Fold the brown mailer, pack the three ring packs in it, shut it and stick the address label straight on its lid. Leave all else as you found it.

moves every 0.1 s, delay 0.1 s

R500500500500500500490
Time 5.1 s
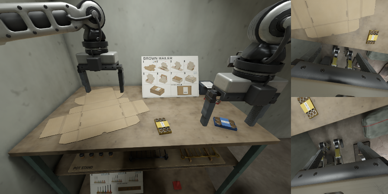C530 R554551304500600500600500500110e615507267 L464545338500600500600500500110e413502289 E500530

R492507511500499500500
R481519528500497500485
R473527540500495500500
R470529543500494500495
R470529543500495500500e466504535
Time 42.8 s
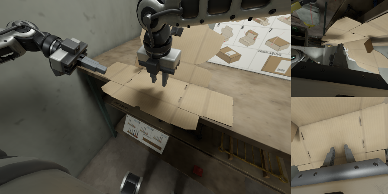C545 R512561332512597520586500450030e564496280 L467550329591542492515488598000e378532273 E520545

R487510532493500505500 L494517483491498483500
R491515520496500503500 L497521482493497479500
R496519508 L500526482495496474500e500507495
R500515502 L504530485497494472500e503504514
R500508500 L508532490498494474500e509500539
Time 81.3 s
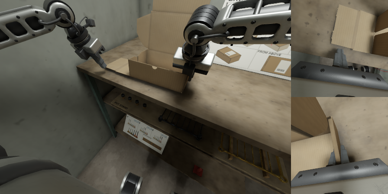C545 R544564342520591536588500452009e586502275 L454564363525592532587493452000e390524296 E520545

R503497503485500508497
R503498502486500508500
R503499502485500508497 L500500501
R503500502487500506497
R502502500492500504500
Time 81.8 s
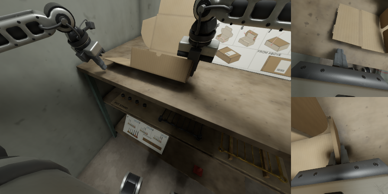C545 R545560344507599513588500452009e583506278 L454564363525591533587493452000e389525295 E520545

R501504499496500502497
R501505498497500501497
R501505498498500500497
R501505498498500500497
R501505498497500500497
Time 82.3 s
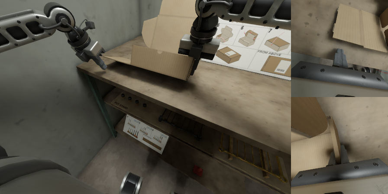C545 R545559345506599510588500452009e582507279 L454564363525591533587493452000e389525295 E520545

R501505499497500501497
R501505498497500501497
hold
hold
R501505498498500501497 L500501501
R501505498498500501497
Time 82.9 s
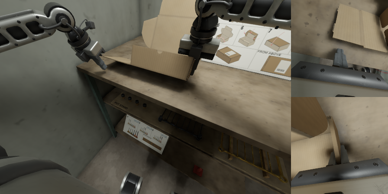C545 R545559345505599510588500452009e582507279 L454564363525591533587493452000e389525295 E520545

hold
hold
L504503508502500499500
R501505499497500500500 L508505515504499498500e504497505
L509505517505499497500e505496506
R501506498499500500500 L509502517505499496500
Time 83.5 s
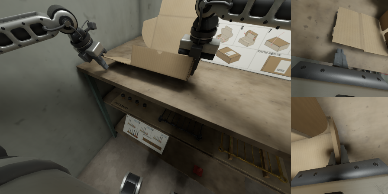C545 R545559345505599510588500452009e582507279 L456565366526590535587493452000e390524297 E520545

R500509496505500496497 L506492516504499493500
R498512494512500493500 L502480514503499491500
R498513494514500492500 L503473508502499489500
R499512494512499493500 L509471502501499489500
R500510495509499493500 L514473495500500490500
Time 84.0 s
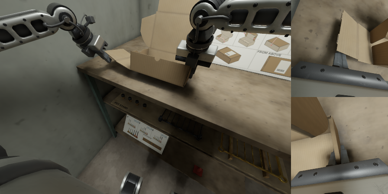C545 R544562343515595527587501451009e585504276 L458559373537583542587484453000e390524297 E520545

R500509495508498494500 L517476490499500492500
R500508496506498494500 L519479487498499493500
R500507496504498495500 L521481486498500494500
R500506497503498496500 L523484486497500496500
R500505497502498497500e498496499 L525486487497500497510
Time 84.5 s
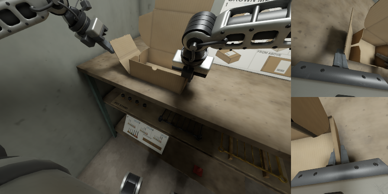C545 R544565342524587543587501450009e586502275 L467546368549577540584471454000e391522297 E520545

L528489490496501498508
R499504498501497498500 L530493495496502500526e516487515
L531500502496502501500
L530507507496501502540
L530514506495501502520
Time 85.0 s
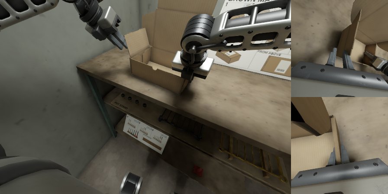C545 R545565342527586543585500448010e585500275 L481541364551579535583467454028e397517304 E520545

L532520504495502502512
L525520501
L521521498
L516520497
L513519498500500502500
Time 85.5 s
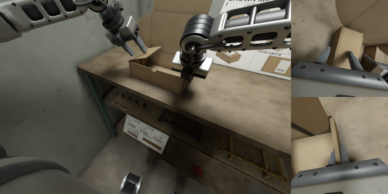C545 R544565342526586544586499450009e585500275 L495549365550581530582466455057e407516311 E520545

L508518502502500505500
R500504499501498499500 L504519504504500508489
L501521506505500510500
L499521507506500511482
L500523506507500513500e514495507
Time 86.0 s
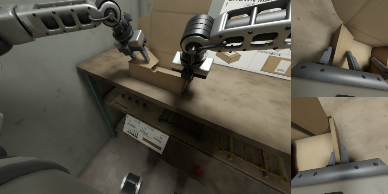C545 R544565342526586544587499450009e585500275 L498558367539585536586480453041e413516315 E520545

L500524505507500514480e515494507
L496514505505500510500
L496510503501501505490
L493509504500500503490
L490508505500500504490
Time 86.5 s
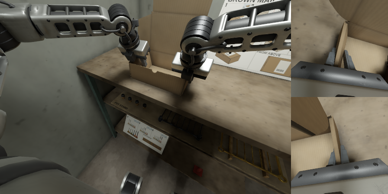C544 R544566342526586544587499450009e585500275 L497563369527586544588497452024e416514317 E520545

L491508505500500505490
L492509505500499505490
L494509504500498505490
L494509504
hold
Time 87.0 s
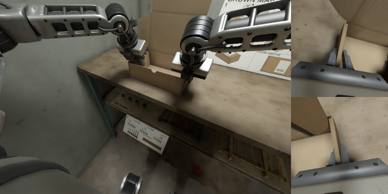C544 R544566342526586544587500450009e585500275 L496562369528586543587496451018e415514316 E520545

L495510503
L495514503500499504500
L495518503500499504493
L495519503
hold
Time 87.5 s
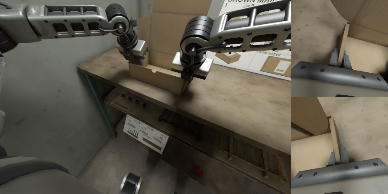C544 R544566342526586544587500450009e585500275 L495564370526586544587499451010e415515317 E520545

hold
hold
hold
hold
R499504500501498499523
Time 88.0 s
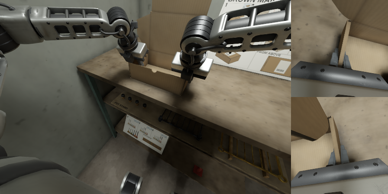C544 R544566342526586544587500450009e585500275 L495564370525586544587500451010e415515317 E520545

hold
R499504500
L498510502499498501496
L498511502499498501509
L498516502
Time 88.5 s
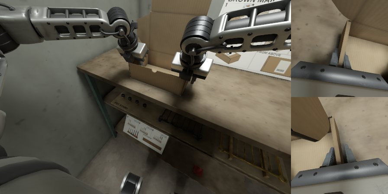C544 R544566342525586545587500451032e585500275 L495565370525586544587500451009e415515317 E520545

R499500498 L498521502
R497486493 L498519502
R495470490 L498521502
R495460489 L498523502
R495464490 L498525502
